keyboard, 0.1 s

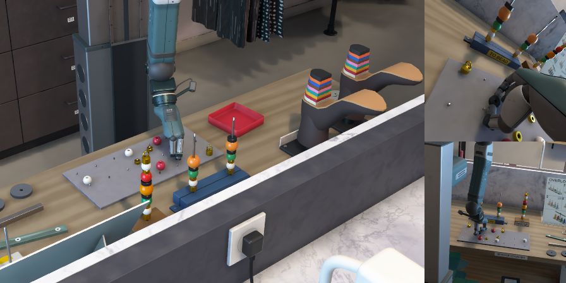R -56 1052 1564, 5 100 1, 21 0 -98, 10, tips 17 28 107, 18 63 108, 6 44 74. Base. Camera 1048, 2 54 84, 100 -4 0

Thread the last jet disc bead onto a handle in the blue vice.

> r3 x2 thumb 0 2 -1 index 1 -2 -1 middle 0 0 -2
